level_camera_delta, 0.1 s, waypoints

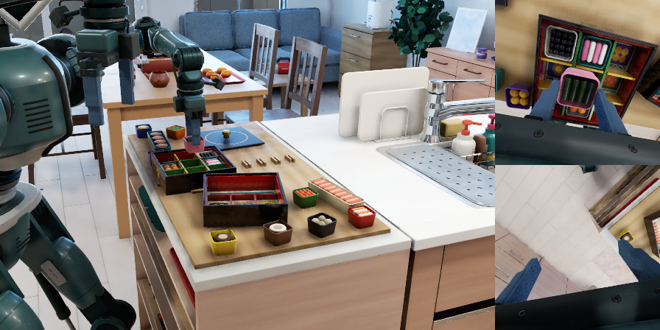R -209 231 836, 0 100 0, 18 0 98, 110. L -143 470 1396, 2 100 1, 34 1 -94, 48. Base. Camera 590, 0 37 93, 100 0 0

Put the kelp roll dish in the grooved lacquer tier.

R500500500 L498509482499500501486 B499500500
